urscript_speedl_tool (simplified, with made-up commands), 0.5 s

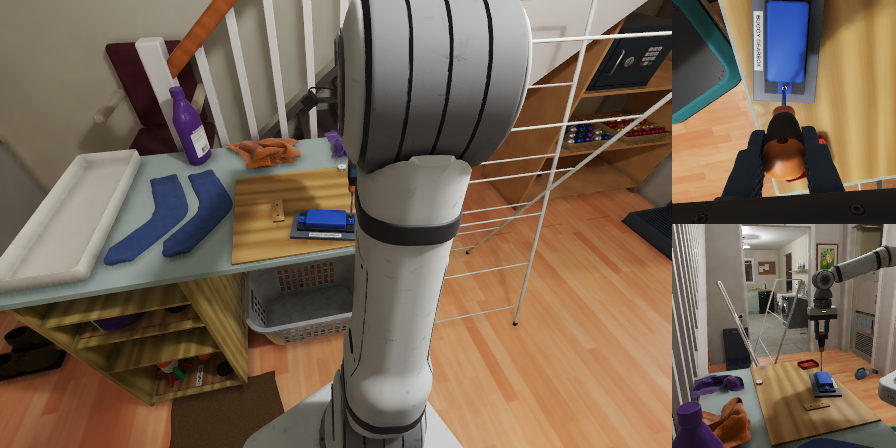R 38 371 553, 1 100 -1, -7 1 100, 27. Camera 568, 0 70 71, 100 0 0

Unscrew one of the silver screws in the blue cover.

speedl(in_tool([0.005, -0.002, 0.000, 0.00, -0.01, 1.98]), a=5)
rq_move(216)
